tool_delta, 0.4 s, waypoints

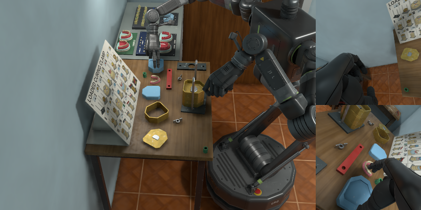R -39 1156 1522, 0 100 -2, 2 -2 -100, 96, tips 15 -11 123, 24 105 124, 6 105 126, -10 40 66, -21 39 60. L 190 865 927, 0 100 -1, 93 1 36, 19, tips 17 -23 107, 17 -71 108, 6 -43 74, -10 -40 66, -22 -39 59. Base. Camera 1219, -2 70 71, 100 3 0

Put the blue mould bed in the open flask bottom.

R496493516500500504500t500500500i500500501m500500500r500500500l500500500 L500500500500500500499t500501501i500500500m500500500r500500500l500500500 B500500500
